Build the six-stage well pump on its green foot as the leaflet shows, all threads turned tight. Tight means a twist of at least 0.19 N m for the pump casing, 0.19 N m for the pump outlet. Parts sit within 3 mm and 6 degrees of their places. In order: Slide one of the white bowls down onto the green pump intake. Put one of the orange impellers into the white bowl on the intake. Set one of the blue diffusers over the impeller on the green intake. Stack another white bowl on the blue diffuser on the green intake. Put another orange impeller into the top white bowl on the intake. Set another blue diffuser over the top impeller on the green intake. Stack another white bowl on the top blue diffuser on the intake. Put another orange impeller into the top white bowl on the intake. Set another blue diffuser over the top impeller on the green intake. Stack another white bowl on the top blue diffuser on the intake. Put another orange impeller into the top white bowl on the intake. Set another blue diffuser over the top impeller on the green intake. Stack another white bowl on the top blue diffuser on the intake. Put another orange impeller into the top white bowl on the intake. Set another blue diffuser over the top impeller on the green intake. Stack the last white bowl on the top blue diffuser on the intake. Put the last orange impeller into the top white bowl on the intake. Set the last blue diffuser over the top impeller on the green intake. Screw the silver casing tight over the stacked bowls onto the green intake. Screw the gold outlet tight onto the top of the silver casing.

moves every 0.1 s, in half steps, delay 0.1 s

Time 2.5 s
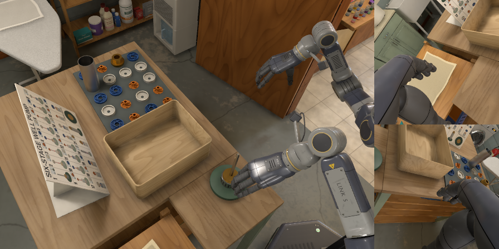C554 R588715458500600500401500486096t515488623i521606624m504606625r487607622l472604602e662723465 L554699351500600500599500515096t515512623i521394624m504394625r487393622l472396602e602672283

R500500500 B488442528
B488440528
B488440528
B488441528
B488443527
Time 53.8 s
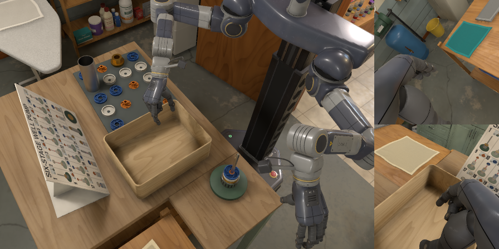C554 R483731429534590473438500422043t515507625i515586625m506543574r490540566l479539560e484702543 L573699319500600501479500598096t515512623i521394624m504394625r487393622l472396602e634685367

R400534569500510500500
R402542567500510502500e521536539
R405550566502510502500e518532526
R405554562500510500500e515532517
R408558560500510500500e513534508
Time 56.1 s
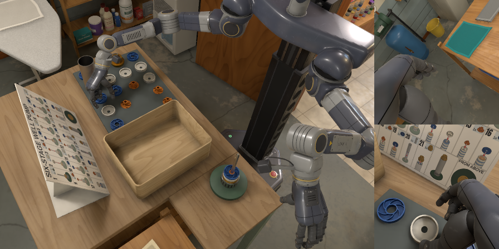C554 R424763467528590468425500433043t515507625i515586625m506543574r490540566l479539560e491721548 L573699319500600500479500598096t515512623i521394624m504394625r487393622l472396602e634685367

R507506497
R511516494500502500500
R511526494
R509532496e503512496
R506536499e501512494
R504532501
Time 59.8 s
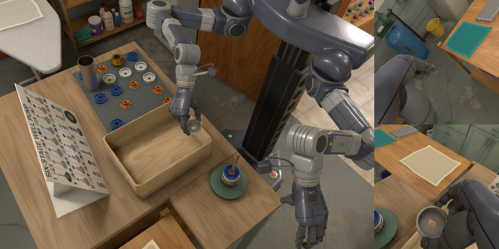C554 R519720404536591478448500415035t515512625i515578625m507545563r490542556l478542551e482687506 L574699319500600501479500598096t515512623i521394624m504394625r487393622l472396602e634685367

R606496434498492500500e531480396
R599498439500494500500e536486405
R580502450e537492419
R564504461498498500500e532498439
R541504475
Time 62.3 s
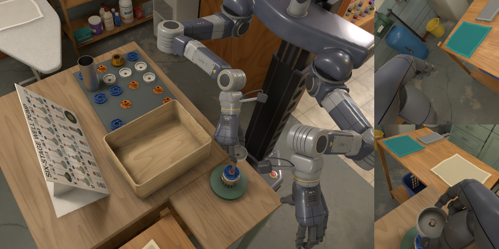C554 R550724384538590480453500412035t515512625i515578625m507545563r490542556l478542551e492686479 L574699319500600501479499598096t515512623i521394624m504394625r487393622l472396602e634685367

R499538504e498516500
R501550504e498518500
R502560502
R502566502
R499568504
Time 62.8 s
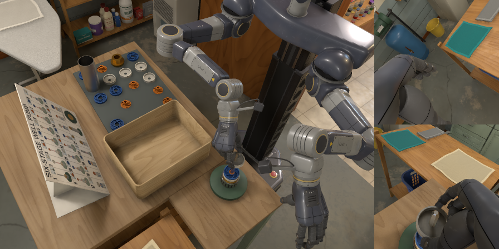C554 R550738384538590480453500412035t515512625i515578625m507545563r490542556l478542551e492694479 L574699319500600501479499598096t515512623i521394624m504394625r487393622l472396602e634685367

R499566504e500536500
R499554504t502513499r500501499e502528498
R501542504e502524498
R501530504e500514500
R500516502e503508496
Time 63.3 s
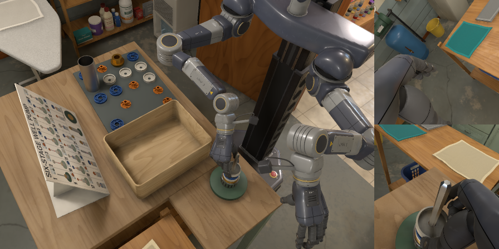C554 R550753384538590480453500412035t516512625i515578625m507545563r490543556l478542551e492701479 L574699319500600501479499598096t515512623i521394624m504394625r487393622l472396602e634685367

R500504502
hold
hold
hold
Rt500507500i500494500
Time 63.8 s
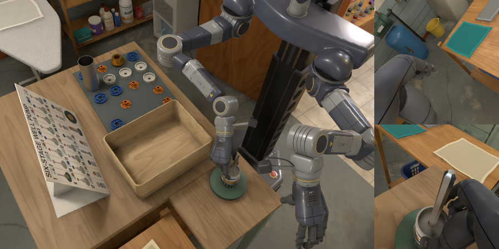C554 R550755384538590480453500412035t517512625i515578625m507545563r490543556l478542551e492701479 L574699319500600501479499598096t515512623i521394624m504394625r487393622l472396602e634685367

R500496502t499500500i500499500
R499492504t500498500i500501500
R497488506t500497500i500502500
R486484512t500497500i500504500
R472480519t500496500i500506500m500499503r500499502l500499501
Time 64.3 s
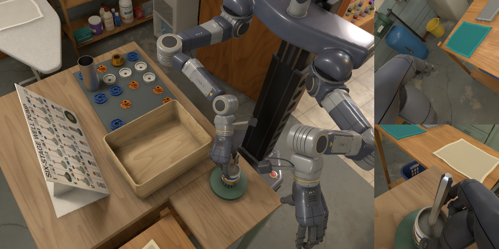C554 R548752385538590480453500412040t516509625i515581626m507545563r490543556l478542551e491700480 L574699319500600501479499598096t515512623i521394624m504394625r487393622l472396602e634685367

R454476530t499499500m500499506r500498506l501498505
R437472543500498500500m500500506r500498506l500499503e468482563
R420470559500494500500m500500506r500499502l501498503e462478587
R410470571500494500500m499500505r500500504l501498503e465480603 Le494500499
R412468581500494500500m499500504r500500504e473484613 Le496502499
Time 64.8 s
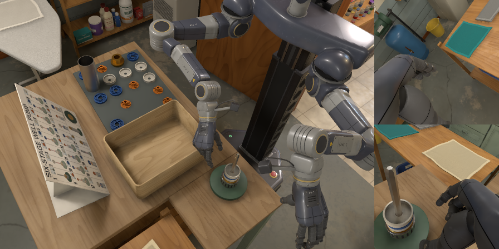C554 R529745398538590481455500411043t515507625i515586625m507544571r490540562l479539556e483696501 L574699319500600501479499598096t515512623i521394624m504394625r487393622l472396602e634685367

R418466591500492500500r500500504l500500502e482490619 Le496504499
R427468598500490500500l500500501e494498621
R436472604500490500500m500500501l500500501e504506621 Le494500499
R443476610502492500500l500500501e514516621
R447482612502492500500l500501501e525522617
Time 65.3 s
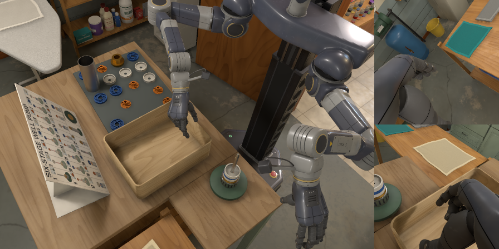C554 R510737425539591483462499408043t515507625i515586625m506544574r490540566l479538559e482695535 L573699319500600501479499598096t515512623i521394624m504394625r487393622l472396602e634686367

R450490615500490500500e538530615
R454498618500490498500e548538606
R456506618502492498500e555544598
R456516616502492500500e560544584
R457528614502490500500e564544575 Le500494500
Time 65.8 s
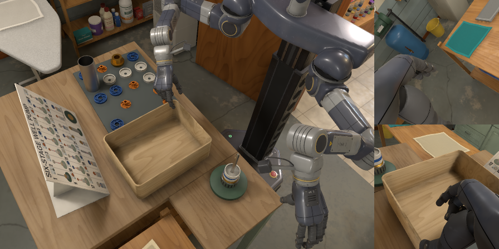C554 R497737457540591486469499405043t515507625i515586625m506544574r490540566l478539559e496705565 L573699319500600501479500598096t515512623i521394624m504394625r487393622l472396602e633686367

R457542610502490500500e564542563
R462556599500492498500
R468568584
R479572557502496500500
R490566535e521526506
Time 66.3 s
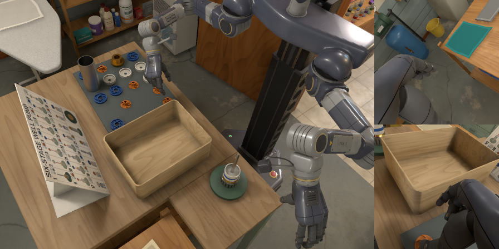C554 R487753481542590488475499403043t515507625i515586625m506544574r490540566l478539559e512719577 L573699320500600500479500598096t515512623i521394624m504394625r487393622l472396602e634685367

R495548515
R499530506
R502514502
hold
hold
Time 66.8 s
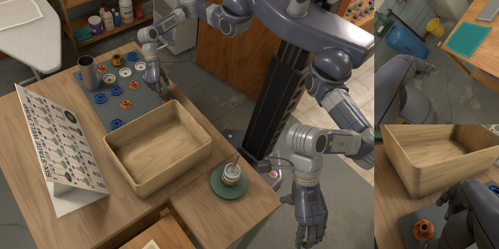C554 R486761483541590489475500403043t515507625i515586625m506544574r490540566l478539559e514722577 L573699319500600500479500598096t515512623i521394624m504394625r487393622l472396602e634685367

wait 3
R504498499
hold
hold
R502500500
hold
R502500500t500502500i500496500
R506506499t500510500i500488500
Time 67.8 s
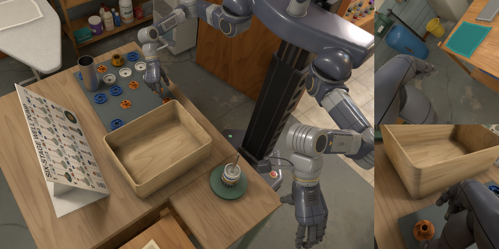C554 R487761483541591489475500403042t515508625i515585625m506544574r490540566l478539559e514722577 L573699319500600500479500598096t515512623i521394624m504394625r487393622l472396602e634685367

R513514498i500488500
R513520498t500510500i500488500
R508522499t500509500i500494500
R506524501t500509500i500494500
R506526501t500501499i500495499
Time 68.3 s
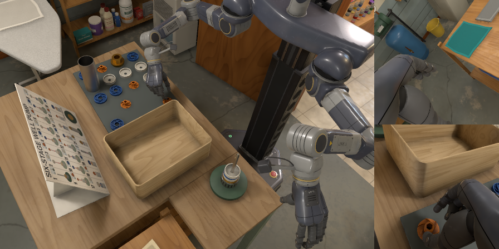C554 R489766482541590489475500403020t515523625i515570626m506544574r490540566l478539559e516725577 L573699319500600500479500598096t515512623i521394624m504394625r487393622l472396602e634685367

R504524501t500505498i501489498m500500498r500500498l501500498
R502524500t500502500i500498500m501500500r500500501l501500500e499504496
R502520500t500506499i500497499m500500499r500500499l501500500
R502516502t500500501i499504501m500500501r500500501l500500501
hold
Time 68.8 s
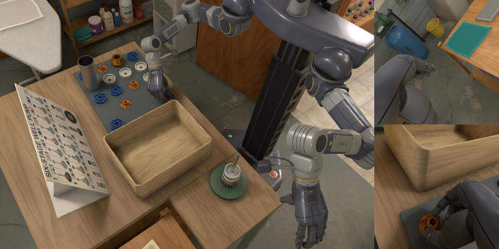C554 R489773482541590489475500403012t515528624i516564625m506544573r490540565l479539559e517727576 L573699319500600500479500598096t515512623i521394624m504394625r487393622l472396602e634685367

Rt500499501m500500501
hold
R502500500
Rt500506500i500495500
Rt500507500i501490500
R502500500i501494500
Rt500506500i501494500
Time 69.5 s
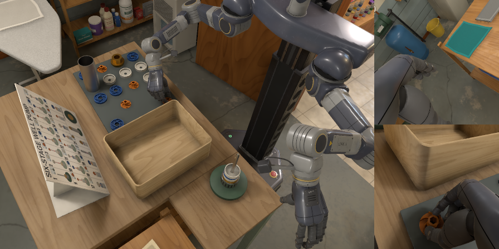C554 R489773482541590489475500403006t515531625i516561626m506544574r490540566l479539559e517727576 L573699319500600501479500598096t515512623i521394624m504394625r487393622l472396602e634685367

Rt500505498i500496498
R502488502t501509497i501491497m500500498r500500498l500500498
R502470500t501512496i502488496m500500497r500500497
R504448499m500500497r500500497l501500497
R509428494i502488496m500500497r500500497e483466505
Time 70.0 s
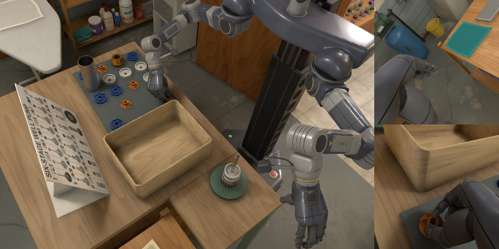C554 R489769482541591489475500403004t515533624i516560626m506544572r490540564l479539558e516725577 L573699319500600500479500598096t515512623i521394624m504394625r487393622l472396602e634685367

R519406485500502500500t502512496m500500497r500500497l501501498e479452506
R529394475500504500500m500500497r500500497l500500498e473448501
R542398461500506500500e468446496
R554406447500508498500t502512497m500500497r500501497l500500498e460444487
R565418435500508498500e450440473
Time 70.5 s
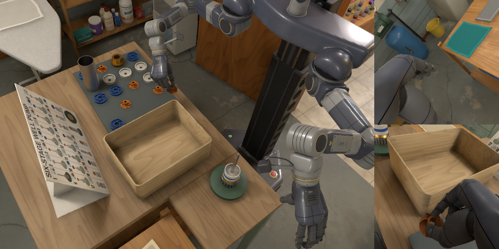C554 R497743474540591488471500404004t515533624i516560626m506544568r490540560l479539554e508710576 L573699319500600500479500598096t515512623i521394624m504394625r487393622l472396602e634685367

R571434424498506500500m500500497r500501498l500501498e443438457
R574448416498506500500e436436439
R575458412498508498500m500500497r500501498l500501498e433432421
R574466408498510498500e437422403
R571468403498508500500e440430383
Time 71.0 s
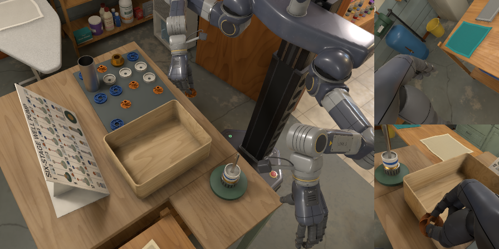C554 R516727452540591486465500406004t515533624i516560626m507544564r490541557l478541551e491690558 L573699319500600500479500598096t515512623i521394624m504394625r487393622l472396602e634685367

R567470399500508500500t503512496m500501499r499502499l500501500e442462363
R562472395498508500500e455486349
R558474395498508500500e473484349
R554476394500510500500e495466353
R552478392500510500500e512462360
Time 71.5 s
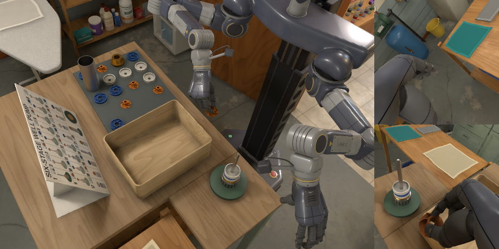C554 R533720422538591483459500409005t516533624i516560626m507545562r490543556l478542551e482681518 L573699319500600500479500598096t515512623i521394624m504394625r487393622l472396602e634685367

R550480391498508500500e524472370
R548488395498506500500e532482382
R543496400e538490393
R536504417498504500500
R528510438
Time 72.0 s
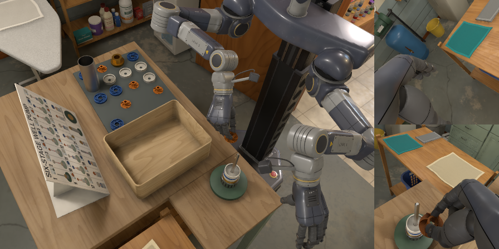C554 R546716393538591481454500411005t516533624i516560626m507545562r490543556l478542551e491676487 L574699319500600501479500598096t515512623i521394624m504394625r487393622l472396602e634685367

R517512461500502500500
R510510479
R503506492
hold
hold
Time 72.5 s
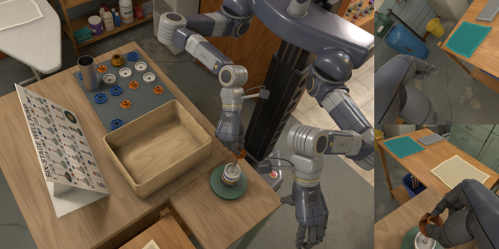C554 R550719384537591480453500412005t516533624i516560626m507545562r490543556l478542551e494678480 L574699319500600501479499598096t515512623i521394624m504394625r487393622l472396602e634685367

hold
hold
R499498506
hold
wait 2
R501500504500506500500
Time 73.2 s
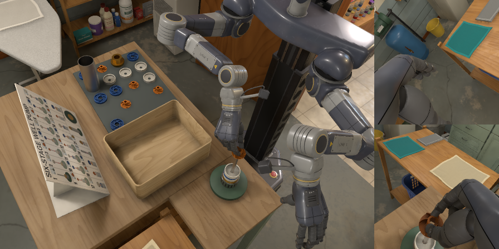C554 R550719384538591480453500412005t516533624i516560626m507545562r490543556l478542551e494678480 L574699319500600501479499598096t515512623i521394624m504394625r487393622l472396602e634685367

R501500504500510500500
R503500505500514500500e507486495
R501500506500516500500
R501498506500512500500
R501500504498508500500
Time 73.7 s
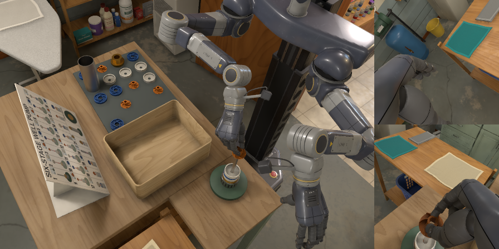C554 R550719385535591476443501418005t516533624i516560626m507545562r490543556l478542551e495675479 L574699319500600501479499598096t515512623i521394624m504394625r487393622l472396602e634685367

R500506502
R500510502500502500500
R501514504
R501520504
R499532504e498512498
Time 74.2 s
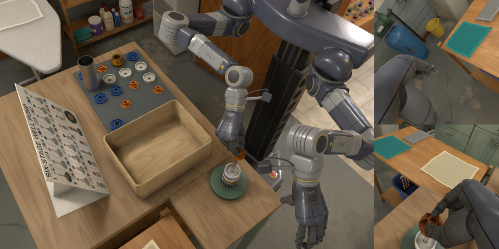C554 R550722385535590475441500419005t516533624i516560626m507545562r490543556l478542551e495676479 L574699319500600501479499598096t515512623i521394624m504394625r487393622l472396602e634685367

R501546504e499516496
R501558504
R501566504
R501570504e500538488
R501570504e502534488
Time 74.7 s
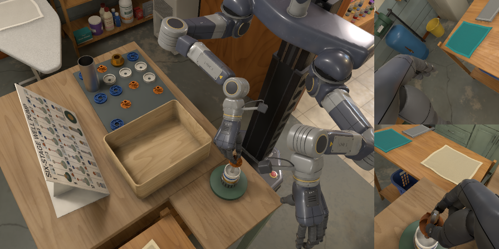C554 R550735385535590475441500419004t516533624i516560626m507545562r490543556l478542551e495682477 L574699319500600501479499598096t515512623i521394624m504394625r487393622l472396602e634685367

R501562504
R501550504
R501532504t503511497
R501518504
R501508504
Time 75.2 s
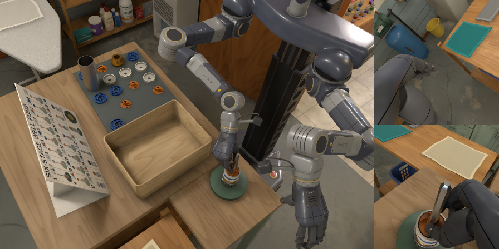C554 R550751385535590475441500419004t516534624i516560626m507545562r490543556l478542551e494691476 L574699319500600501479499598096t515512623i521394624m504394625r487393622l472396602e634685367

hold
hold
hold
Rt501505499i500494498
R501496504t500499500i500499500
R499492504t500499500i500501500
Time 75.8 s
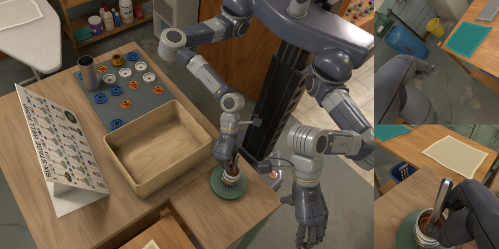C554 R550752385535590475441500419005t516533624i516561626m507545562r490543556l478542551e494691476 L574699319500600501479499598096t515512623i521394624m504394625r487393622l472396602e634685367

R497488506t500497500i500502500
R487480514t500496500i500503500e494480513
R475476524t500492500i500508499m500500502r500499502l500499501
R452474540t500485500i500515499m500499507r501496504l501498505
R431474554500498500500t500479500i500521499m500498508r500499505l500499503e462482576
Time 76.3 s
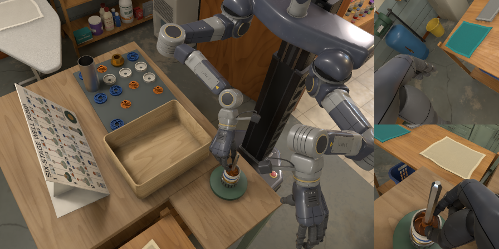C554 R546748388535590475441500419015t516526624i516568625m507545563r490542557l478541552e490688483 L574699319500600501479499598096t515512623i521394624m504394625r487393622l472396602e634685367

R411472563t499484500m500499507r500499503l501499505e460476598
R396474568500496500500m500500505r500501504l501499504e462478617
R390476569500496500500e471484623
R386476566500496500500i499500501m500500502r500501503l500500502e485490613
R384480564500494500500r500500502l500500501e492502610
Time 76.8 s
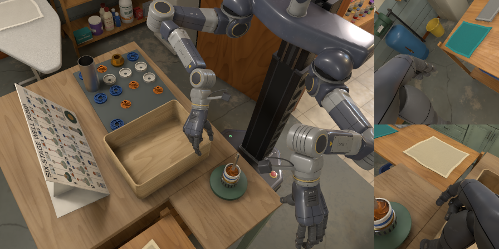C554 R522741404535590476443500418042t515508624i516587625m507543573r490541563l479539558e482683507 L573699319500600501479499598096t515512623i521394624m504394625r487393622l472396602e634685367

R385486562500494500500l500500501e498514599
R383492562500494500500r500499501e502530588
R383496562r500499501e504544576
R383502562500494500500e506550558
R385508562
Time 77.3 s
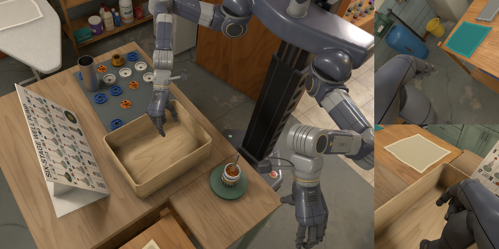C554 R486738422536590477447500415042t515508624i515586626m507543574r490540565l478539559e483691537 L573699319500600501479499598096t515512623i521394624m504394625r487393622l472396602e634685367

R385512562500494502500
R385518562502494502500e504548513
R387528561502494502500e502542500
R390536559500494502500e500540490
R398548555e498540479
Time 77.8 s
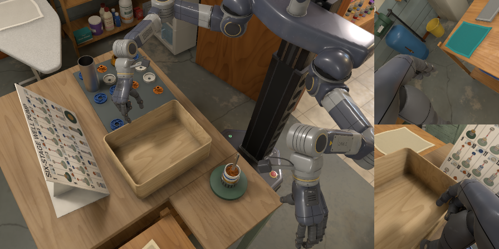C554 R454744439537590479451500413042t515508624i515586626m507543574r490540566l478539559e484704541 L573699319500600500479500598096t515512623i521394624m504394625r487393622l472396602e634685367

R410560548500496500500e498538469
R434566537e498536467
R457564525e499530471
R479548512e500520480
R495532505
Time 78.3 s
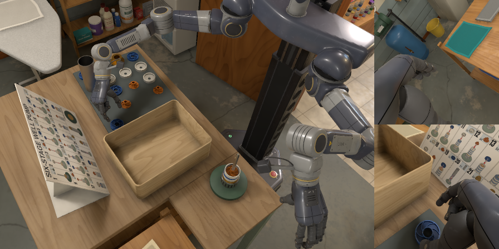C554 R435760449539590480453500412042t515508624i515586626m507543574r490540566l478539559e484713535 L573699319500600500479500598096t515512623i521394624m504394625r487393622l472396602e634685367

R500514502
hold
R502498500
hold
hold
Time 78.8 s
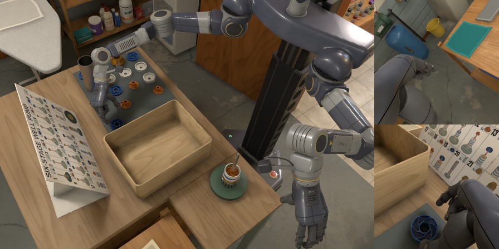C554 R435763449538590480453500412042t515508624i515586626m507543574r490540566l478539559e484714534 L573699319500600500479500598096t515512623i521394624m504394625r487393622l472396602e634685367

hold
hold
R504498501
hold
R502498500
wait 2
R506506499
R513516496
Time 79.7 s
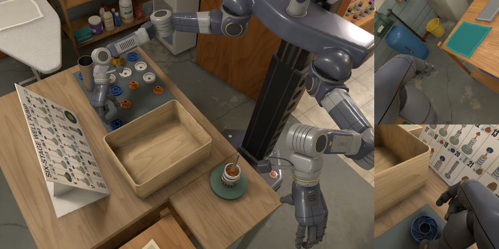C554 R435763449538590480453500412042t515508624i515586626m507543574r490540566l478539559e484714534 L573699319500600501479500598096t515512623i521394624m504394625r487393622l472396602e634685367

R513528496
R511534498500500502500
R506536499
R504532501
R504524501
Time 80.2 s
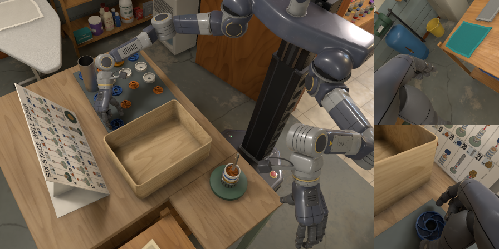C554 R437772448537591480453500412042t515508624i515586626m507543574r490540566l478539559e485719534 L573699319500600500479500598096t515512623i521394624m504394625r487393622l472396602e634685367

R502516500
R502508500
hold
hold
hold
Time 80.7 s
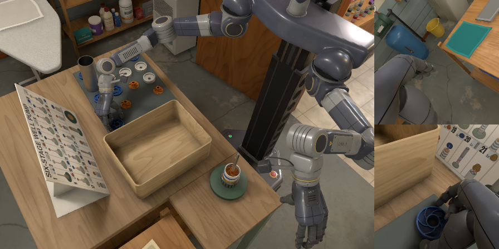C554 R437775448537591480453500412042t515508624i515586626m507543574r490540566l478539559e486721533 L573699319500600500479500598096t515512623i521394624m504394625r487393622l472396602e634685367

R502500502t500508500i500494500
Rt500511500i500491500
R502500500t500510500i500490500
R502498500t500501500i501500500
R502488500t500505499i501496499m500500499r500500499l501500499
R502472500t501510499i501492499m500500497r500500497l501500497e493480503
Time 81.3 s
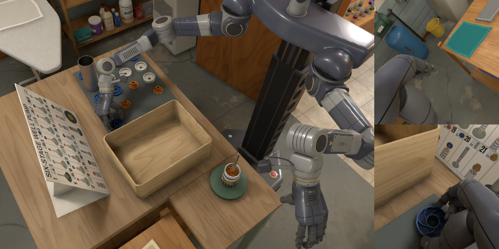C554 R437775448537591480453500412035t515513625i515581626m507543574r490540566l478539559e486721533 L573699319500600500479500598096t515512623i521394624m504394625r487393622l472396602e634685367

R506448499i501490499
R511426498t501512499i501487499m500500497r500500497l501500497
R522408492m500500497r500500497l500500498
R538396483t501512499m500500497l500500498e491446515
R554398471m500500497r500500497l500500498e492438513
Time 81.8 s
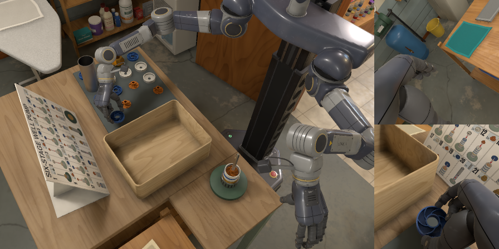C554 R442754445537591480453500412033t515514624i515580626m507543568r490540561l479539555e484709539 L573699319500600500479500598096t515512623i521394624m504394625r487393622l472396602e634685367

R570406462
R583420456m500500497r500501497l500501498
R593434450
R599448447e496456487
R604458444m500501498r499501499l500501498e495452481
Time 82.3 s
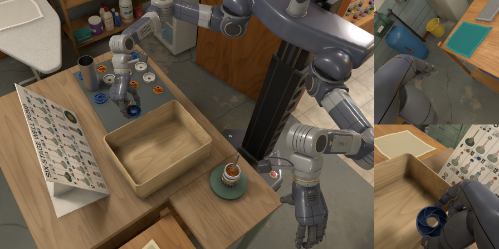C554 R464734432537591480453499412033t515514624i515580626m507543565r491541557l479540553e483696540 L573699319500600500479500598096t515512623i521394624m504394625r487393622l472396602e634685367

R606466444500500498500e494452466
R606470442e495456462
R606474442m500501499r500501499e497454453
R608474443e498456445
R608476443e496478434
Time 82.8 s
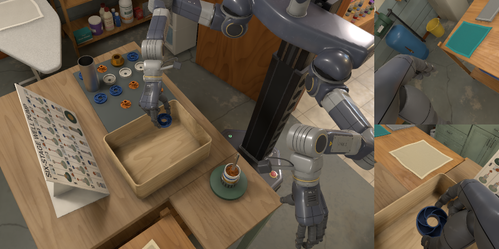C554 R494726416537591480453500412034t515514624i515580626m507545563r490542556l478541551e482682529 L573699319500600501479500598096t515512623i521394624m504394625r487393622l472396602e634685367

R606476442
R606476442
R608478443
R608482443e523460409
R608484445e526478405
